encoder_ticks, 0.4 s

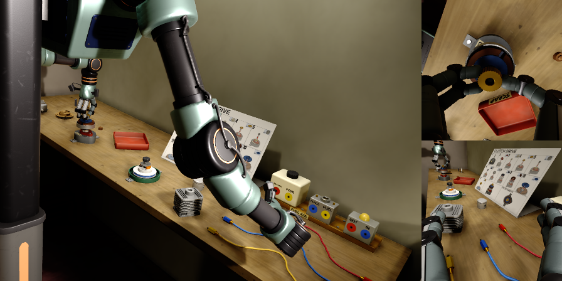R joints -4 32 51 -49 84 135, 406 -322 137, 49 87 -7, 87 -48 14, 126, tips 0 -75 146, 12 74 147, -12 74 147. L joints -1 41 82 41 -83 -155, 404 499 96, 0 0 -100, 86 51 0, 20, tips 0 18 128, 12 -20 130, -12 -17 130. Torso joints 945. Base. Camera -410 -789 599, 75 57 -33, 65 -75 17
2000,2411,2623,1485,3001,3588,126,0,-75,146,12,74,147,-12,74,147,2038,2515,2977,2518,1105,287,20,0,18,128,12,-20,130,-12,-17,130,945,0,0,2048

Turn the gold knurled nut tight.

2000,2411,2624,1485,3001,3589,126,0,-75,146,12,74,147,-12,74,147,2034,2521,2979,2526,1110,479,27,0,21,128,12,-23,130,-12,-20,130,945,0,0,2048
